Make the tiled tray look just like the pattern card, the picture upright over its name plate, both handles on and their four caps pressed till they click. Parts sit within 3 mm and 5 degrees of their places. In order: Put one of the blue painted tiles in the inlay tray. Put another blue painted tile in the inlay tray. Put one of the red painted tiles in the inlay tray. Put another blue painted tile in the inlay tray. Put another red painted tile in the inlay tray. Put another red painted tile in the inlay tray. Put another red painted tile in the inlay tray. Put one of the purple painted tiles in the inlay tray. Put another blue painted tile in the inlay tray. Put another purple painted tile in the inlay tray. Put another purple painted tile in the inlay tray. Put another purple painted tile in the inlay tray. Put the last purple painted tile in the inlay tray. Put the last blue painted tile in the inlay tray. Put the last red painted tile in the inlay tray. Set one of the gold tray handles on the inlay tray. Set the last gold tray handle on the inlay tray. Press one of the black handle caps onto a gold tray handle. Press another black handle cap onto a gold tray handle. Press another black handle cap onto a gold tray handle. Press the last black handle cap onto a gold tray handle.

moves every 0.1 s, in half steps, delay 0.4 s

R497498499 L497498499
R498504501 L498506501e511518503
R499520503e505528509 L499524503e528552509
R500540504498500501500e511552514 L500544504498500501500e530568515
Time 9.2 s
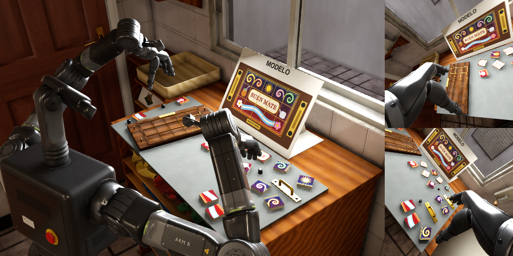C533 R515680474500600500557500582096t515488623i521606624m504606625r487607622l472604602e512680393 L460656564500600500443500418096t515512623i521394624m504394625r487393622l472396602e383649568

R500550504e515566521 L500552504e518560515
R498542501e515566521 L497542502e505540513
R493526497 L493524497
R491508493502500499500e507530512 L491504493502500499500e497504502
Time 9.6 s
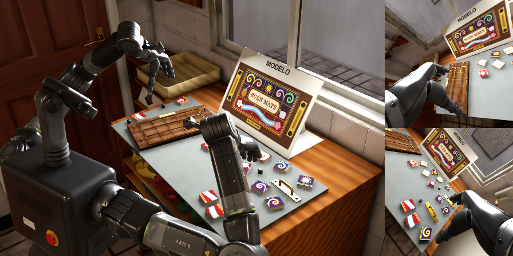C533 R515682474500600500557500582096t515488623i521606624m504606625r487607622l472604602e512682394 L460658564500600500443500418096t515512623i521394624m504394625r487393622l472396602e386654569

Re504512507 Le499496498
L495498496
R498498501
hold
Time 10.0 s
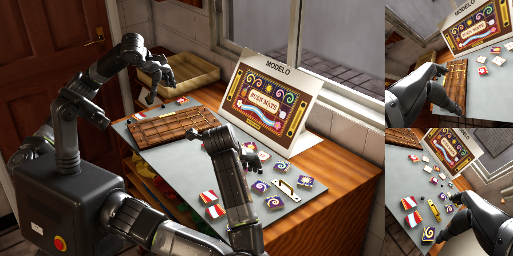C533 R516692474499600499557501582096t515488623i521606624m504606625r487607622l472604602e515695398 L461667565499600499443499418096t515512623i521394624m504394625r487393622l472396602e388664572

hold
hold
R498496501501500497500
R501494506502498496500
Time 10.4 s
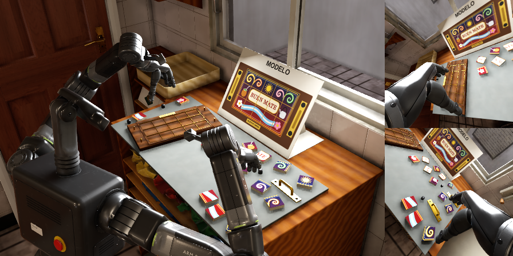C533 R515691474500600500557500582096t515488623i521606624m504606625r487607622l472604602e515696398 L460666564500600500443500418096t515512623i521394624m504394625r487393622l472396602e388663572

R505492513504498495500
R510490517508498493500
R513486522511496491500
R515484526512494488500
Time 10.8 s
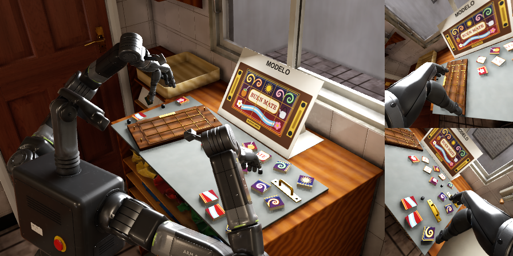C533 R515691474500600500557499582096t515488623i521606624m504606625r487607622l472604602e515696398 L460667564500600500443500418096t515512623i521394624m504394625r487393622l472396602e388663572

R520480530512496486500
R525476534515494482500
R529472536518494480500
R533470536519492477500
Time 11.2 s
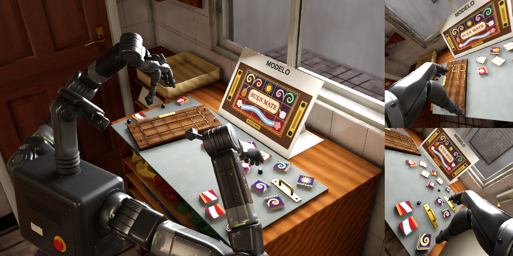C533 R518689478505600506555492583096t515488623i521606624m504606625r487607622l472604602e515695398 L460667564500600500443500418096t515512623i521394624m504394625r487393622l472396602e388663572

R539466538519492473500
R541460538518492468500e499490494
R543456537519492465500e495488491
R547450535520492460500e494492490
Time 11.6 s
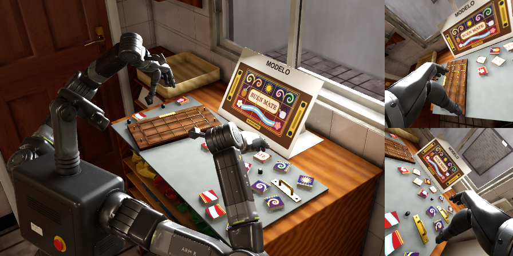C533 R525685485517597517550477584096t515488623i521606624m504606625r487607622l472604602e514693397 L460667564500600500443500418096t515512623i521394624m504394625r487393622l472396602e388663572

R547448532520490455500e496498493
R549444527518490452500
R548442522518490448500
R545442517516492444500
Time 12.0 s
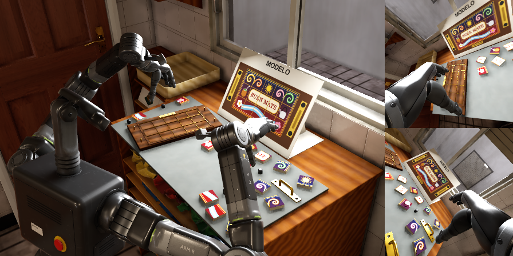C533 R534678493534590528539459583096t515488623i521606624m504606625r487607622l472604602e513690395 L461667564500600500443500418096t515512623i521394624m504394625r487393622l472396602e388663572

R541440510514492441500e486490485
R538442505512492437500e487498482
R531446498508492435500e483496480
R525452492504490432500e479490477
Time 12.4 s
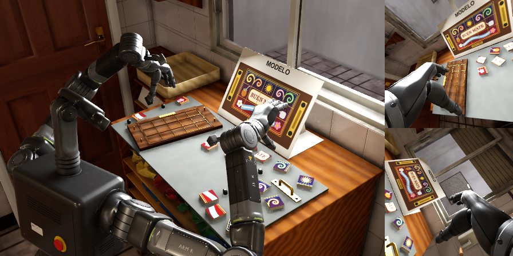C533 R546666499561567543513438578096t515488623i521606624m504606625r487607622l472604602e512689393 L461667564500600500443500418096t515512623i521394624m504394625r487393622l472396602e388663572

R516460488501490432500e479494477
R507466484499490428500e481504476
R498478480497490425500
R488486479495488421500
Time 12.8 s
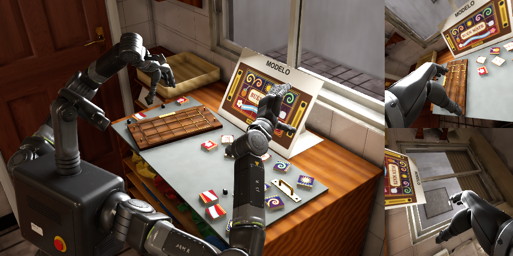C533 R555653500580532551480435573096t515488623i521606624m504606625r487607622l472604602e509687390 L461667564500600500443500418096t515512623i521394624m504394625r487393622l472396602e388663572

R474496480491488415500
R459504485487490403500e491522489
R439510495485490388500e496526493
R424518506485490376500e508530505
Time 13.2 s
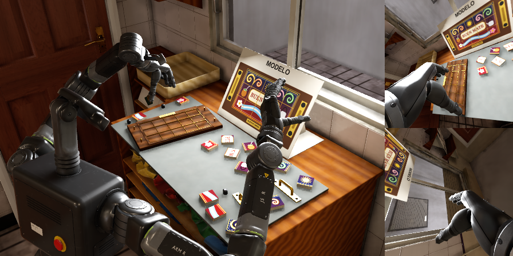C533 R557646497582490556445456571096t515488623i521606624m504606625r487607622l472604602e505688385 L460667564500600500443500418096t515512623i521394624m504394625r487393622l472396602e388663572

R416526515484490372500e515528514
R415530521488490370500e521522520
R417538524490488371500e523516523
R421544524491486372500e524510525
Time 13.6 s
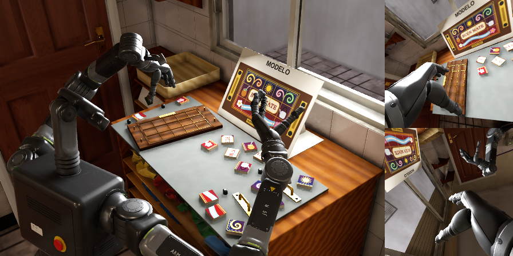C533 R548646495559450564427502569096t515488623i521606624m504606625r487607622l472604602e502691382 L460667564500600500443500418096t515512623i521394624m504394625r487393622l472396602e388663572

R433554521492486377500e524506525
R447560517492484377500e525502527
R461562512490480382500e525498527
R475566508488478386500e521494527
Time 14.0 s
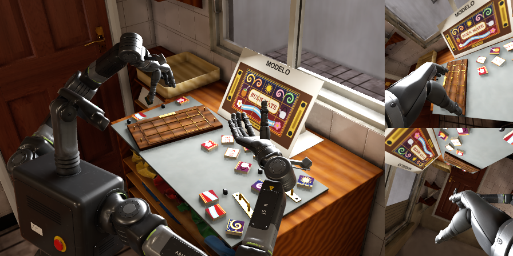C533 R527653499487431572462570560096t515488623i521606624m504606625r487607622l472604602e505696385 L460667564500600500443500418096t515512623i521394624m504394625r487393622l472396602e387663572

R490566503485478393500e519492524
R506564499483478398500e516490523
R521558492479478403500e516490523
R531548486477480411500
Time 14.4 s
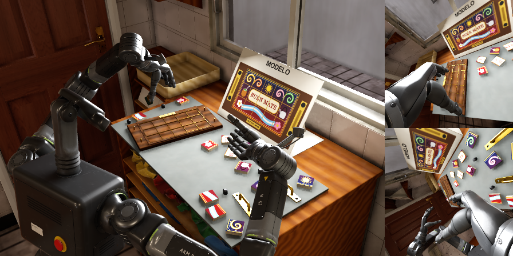C533 R517666502438465570516582555096t515488623i521606624m504606625r487607622l472604602e510697391 L460667564500600500443500418096t515512623i521394624m504394625r487393622l472396602e388663572

R540540481473480416500
R545530478473482423500
R547520474472484430500e509486518
R548512471471486436500e506486515
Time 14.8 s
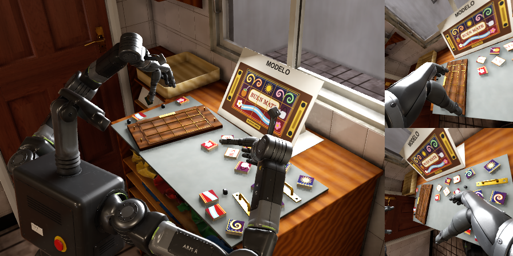C533 R518684501425533557564555553096t515488623i521606624m504606625r487607622l472604602e514695396 L460667564500600500443500418096t515512623i521394624m504394625r487393622l472396602e388663572

R547504470471488443500e506486515
R546498468472490449500
R543492467473492455500
R537488469475494462500
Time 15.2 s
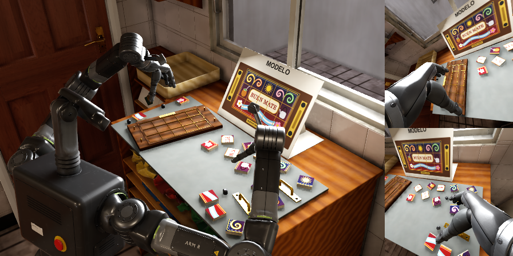C533 R528691496445573540579529554096t515488623i521606624m504606625r487607622l472604602e516692400 L461667564499600500443500418096t515512623i521394624m504394625r487393622l472396602e388663572

R532484472476496468500
R527482475479498473500
R522484478484498477500
R517488481487500482500
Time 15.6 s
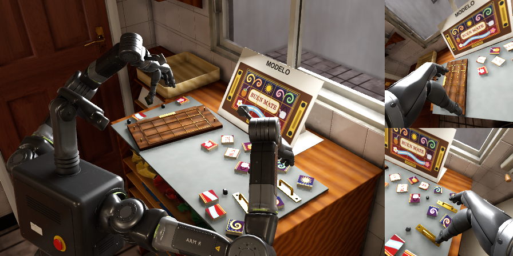C533 R540692488477596518582509557096t515488623i521606624m504606625r487607622l472604602e517690403 L461667564500600500443500418096t515512623i521394624m504394625r487393622l472396602e387663572

R510490485490500487500
R506490490492500491500
hold
hold
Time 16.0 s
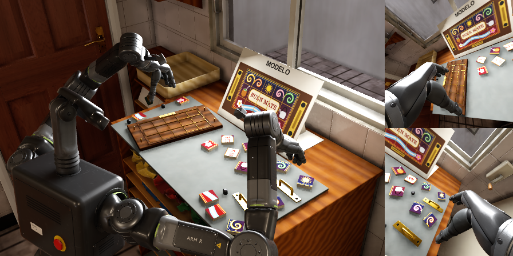C533 R547690482495600504582502557096t515488623i521606624m504606625r487607622l472604602e518689405 L460667564500600500443500418096t515512623i521394624m504394625r487393622l472396602e387663572

hold
hold
hold
R496496500
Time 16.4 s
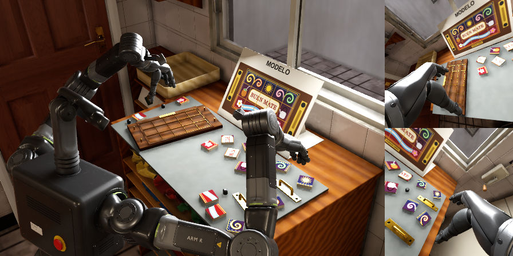C533 R549689481500600500582500557096t515488623i521606624m504606625r487607622l472604602e519688405 L460667564500600500443500418096t515512623i521394624m504394625r487393622l472396602e387663572

R493494500
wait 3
B501502498
B504510491
B509522481
B515534470
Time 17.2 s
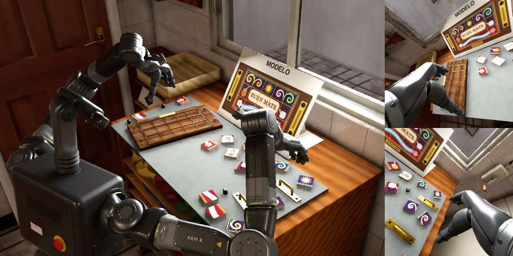C533 R548688481500600500582500557096t515488623i521606624m504606625r487607622l472604602e519688406 L460667564500600500443500418096t515512623i521394624m504394625r487393622l472396602e387663572

B520544462
B524552453
B526557448
B527559446
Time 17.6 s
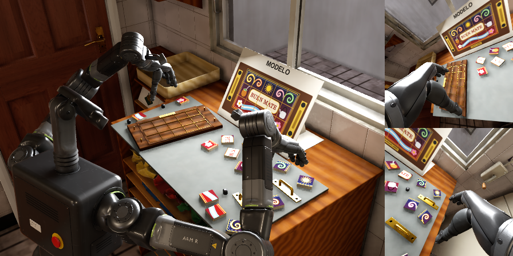C533 R546688479500600500584500554096t515488623i521606624m504606625r487607622l472604602e515688406 L461666566499600500440500420096t515512623i521394624m504394625r487393622l472396602e388663576

B528561446
B527558448
B524552453
B520545460
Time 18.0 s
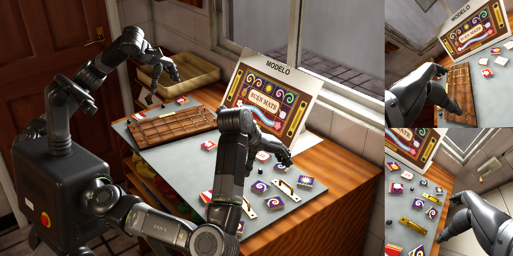C533 R535688480500600500590500543096t515488623i521606624m504606625r487607622l472604602e497688410 L463667577500600500430500429096t515512623i521394624m504394625r487393622l472396602e391663595

B516536468
R498498497 B510523479
B505512489
L499498494
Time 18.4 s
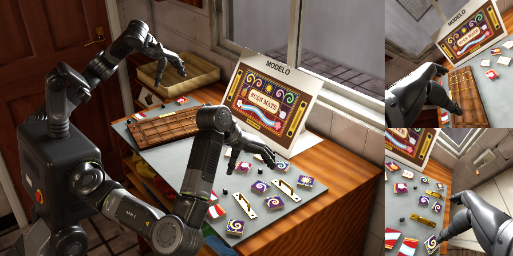C533 R525688481500600500595500531096t515488623i521606624m504606625r487607622l472604602e475688418 L466667587500600500421500439096t515512623i521394624m504394625r487393622l472396602e399663615

hold
hold
hold
hold
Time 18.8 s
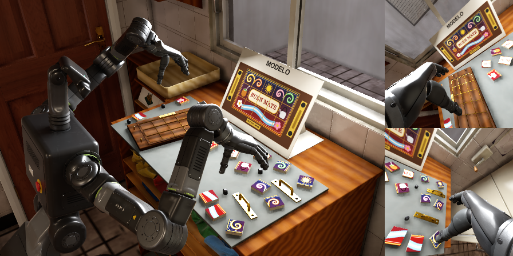C533 R520688482500600500597500524096t515488623i521606624m504606625r487607622l472604602e466688422 L469667592500600500417500444096t515512623i521394624m504394625r487393622l472396602e404663625

hold
hold
hold
L483506510500496500500t500496501i500504501m500504500r500505500l500503502e488498512
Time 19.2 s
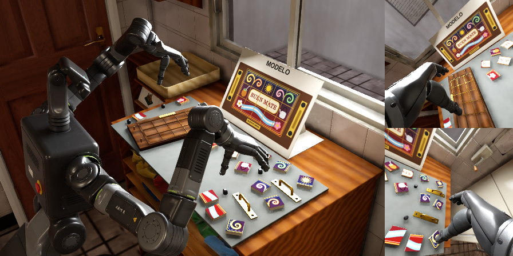C533 R521688481500600500597500524096t515488623i521606624m504606625r487607622l472604602e466688422 L469667591500600500417500444096t515512623i521394624m504394625r487393622l472396602e404663625

L465514523500492500500t500490501i500510501m500510500r500510500l500507504e469498530
L443524541500488500500t500490501i500512501m500512500r500512500l500509504e447496548
L426532551500484500500t500488500i500512500m500512500r500512500l501509504e421488559
L411540562500480500500t500492500i500506500m500507500r500506500e398482563
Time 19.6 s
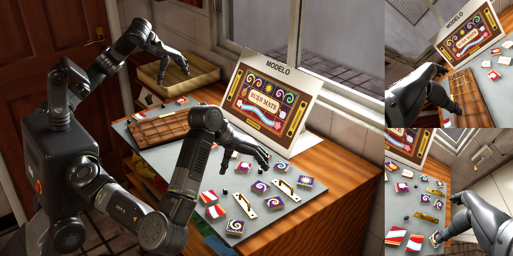C533 R521688482500600500597500524096t515488623i521606624m504606625r487607622l472604602e466688422 L469667591500600500417500444096t515512623i521394624m504394625r487393622l472396602e404663625

L406544565500478500500t500490501i500504500m500502500r500506500l500505502e381472555
L403546567500476500500t500498500m500502500r500502500l500505502e367470547
L403546567500478500500t500497500m500501500r500504500e365470532
L411542562498480501500t501484499i500508500m500505500e384490525
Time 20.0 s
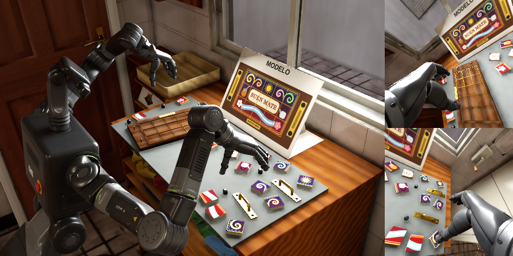C533 R521688482500600500597500524096t515488623i521606624m504606625r487607622l472604602e466688422 L459672598500600500422500438079t515500624i521408626m504406625r488406622l472405607e393662634

L424536552498482501500t499500500i500501500m500502500e413510522
L444528538498486501500t500495500i500504500m500503500e444522519
L463516527500492500500t499508500i500498500l500499499
R498498501 L480506514501496502500
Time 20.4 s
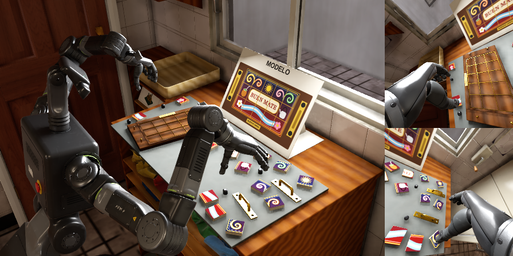C533 R520688482500600500597500524096t515488623i521606624m504606625r487607622l472604602e466688422 L438683613500600501434501425067t515493625i521412626m504410625r488412622l472411609e367656644

Ll499498499
L497498499
Ll499497499
hold
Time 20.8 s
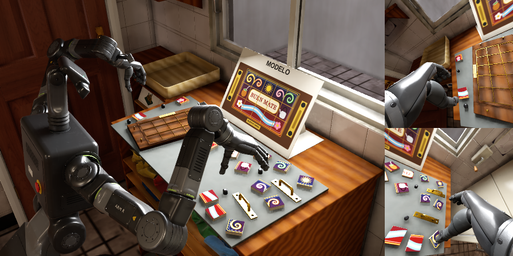C533 R521688482500600500597500524096t515488623i521606624m504606625r487607622l472604602e466688422 L428688620501600499440500420058t515488625i521416626m504413625r488413622l473412610e353660648

hold
hold
L496496500
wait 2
L497498502
hold
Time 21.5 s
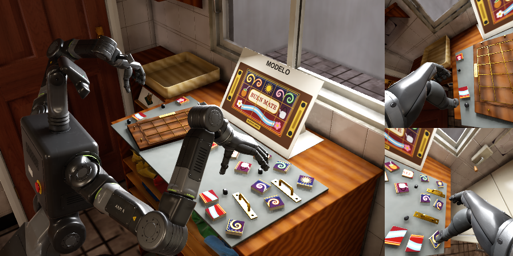C533 R521688482500600500597500524096t515488623i521606624m504606625r487607622l472604602e466688422 L427688621500600500441500419064t515492625i521414626m504414625r488413622l473414610e352660648

hold
Li500499500l500498499
Lt500505500i501494500m500497500r500507499l500499500
Lt500512500i502487500m501490500r500527490l502515500
Lt501517499i502486500m502484500r502544466l506540486
Lt501515498i502487499m502484500r503537450l506546461
Lr502517458l503527455
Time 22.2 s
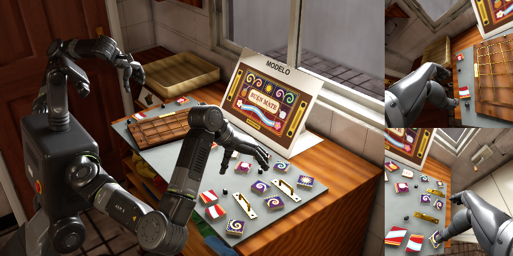C533 R521688482500600500597500524096t515488623i521606624m504606625r487607622l472604602e466688422 L427688621500600500441500419064t515493625i521413626m504414625r488413622l473415610e352660648

Lt500503499l500505467
Li500498499m500498500l500499488
Lr500500498l501500497
Ll501500498
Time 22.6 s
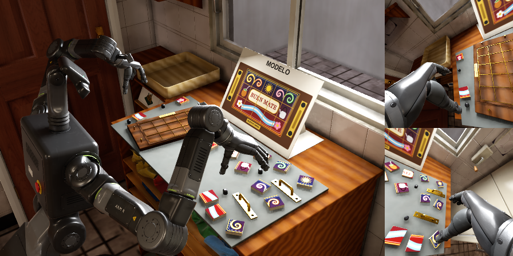C533 R521688482500600500597500524096t515488623i521606624m504606625r487607622l472604602e466688422 L427688621500600500441500419096t515510624i523396625m506396626r490460579l478462584e352660648

hold
Ri501500500m501500500r500484501l500495502 Ll500500498
Ri502500500r500456492l502471507 Ll500500498
Ri502500500m502500500r502438465l506442491
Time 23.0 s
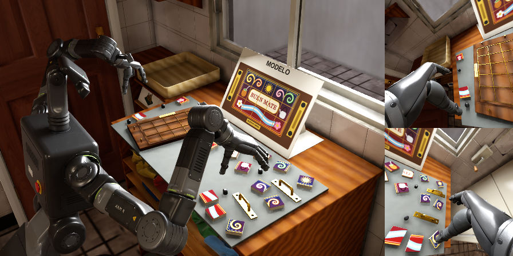C533 R521688482500600500597500524096t515488623i521606624m504606625r487607622l472604602e466688422 L427688621500600500441500419096t515512623i523398626m506394626r490460567l479462563e352660648

Rr503453448l507442463
Rr502479458l505468455
Rl501493470
Rl500500490
Rr500500498l501500498
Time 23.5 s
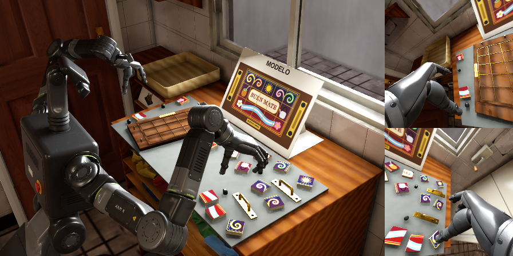C533 R521688482500600500597500524096t515488623i523605624m505606625r488561612l474572608e466688422 L427688621500600500441500419096t515512623i523398626m506394626r490460566l479461560e352660648

Rr500500498l501500498
Rr500500498
Rr500500498l500500498
Rl500500498
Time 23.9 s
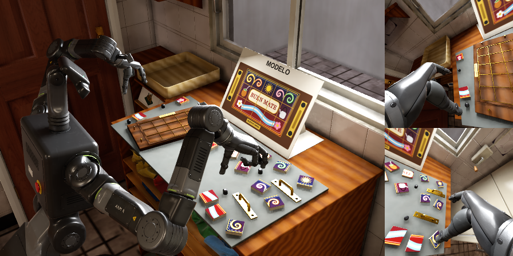C533 R521688482500600500597500524096t515488623i523606624m506606625r490540570l479538564e466688422 L427688621500600500441500419096t515512623i523398626m506394626r490460566l479461560e352660648

hold
Rr500501499
Rl500500499
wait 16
R512506509500506500500t500502500i501495501m500498500 L487500513499486498500e488492496
R534516517500512500500t500507501i501490501m500493500 L474504527499472498500e477486493
R561530531500522500500t500512501i500486501m500488500 L459508545500452500500e466480490
R578540542500530500500t500514501i500488500m500488500 L447510560500436500500e466482490
R594550549499534498500t500511500i500496500m500488500 L440512571500424500500e467486492
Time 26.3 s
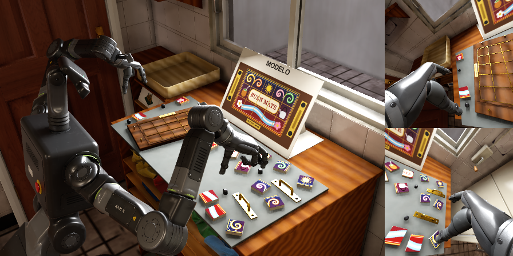C533 R521688482500600500597500524096t515488623i523606624m506606625r490540566l479539560e466688422 L427688621500600500441500419096t515512623i523398626m506394626r490460566l479461560e352660648

R602554551499536498500t500505500i500496500m500495500 L436512576500420500500e467488492
R606556553499538498500t500504500i500497500m500495500 L433514579501418502500e467482487
R606556553499540498500t500505500i500498500m500499500 L432514578501416502500e466470478
R602554551501538497500t500513500i500495500m500494500r500500498l500501498 L436512573500422500500e469464475
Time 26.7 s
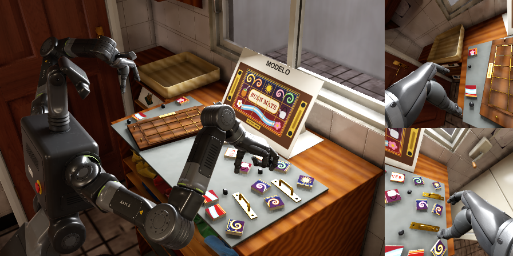C533 R532694487499600500599501510079t515500624i524591626m506595625r490540566l479539560e472687428 L420690629500600500468500405096t515512623i523398626m506394626r490460566l479461560e346657646

R596554548501536497500t500502500i500499500m500499500r500499500l501500500 L442510563502430499500e477470477
R583554541500532496500t500497500m500499500r500500501 L456506547503448501500e489476481
R570554535498526497500r500500501l500500501 L470504532501466502500e497484488
R548544522501518497500t500497500 L486500515501482502500
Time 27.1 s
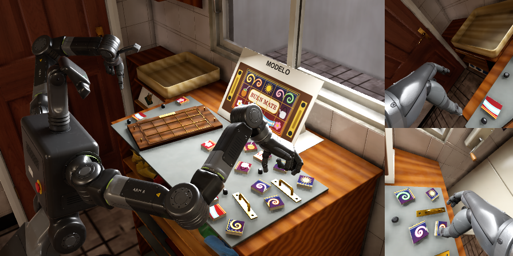C533 R551704496499600500599501488067t515506624i524587626m506588625r490540566l479539560e483686444 L409692642500600499517499401096t515512623i523398626m506393626r490460566l479461560e339653644

R528534511501510497500
R511518503
R503506501499502498500
hold
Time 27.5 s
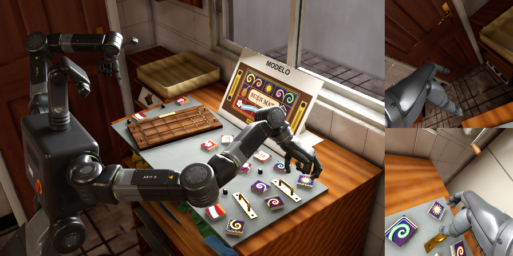C533 R569716506499600500593501465062t515509624i524586626m506586625r490540566l479539560e490687465 L399695654501600500558500418096t515512623i523398626m506393626r490460566l479461560e335648640

hold
R497496499
hold
hold
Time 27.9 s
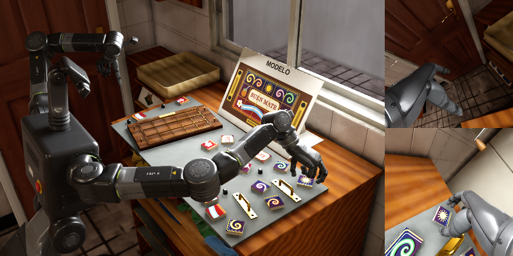C533 R575722508500600500591500458063t515508624i524586626m506586625r490540566l478539560e491688470 L398695655500600500562500421096t515512623i523398625m506393626r490460566l479461560e335648640

hold
L499500498
hold
hold
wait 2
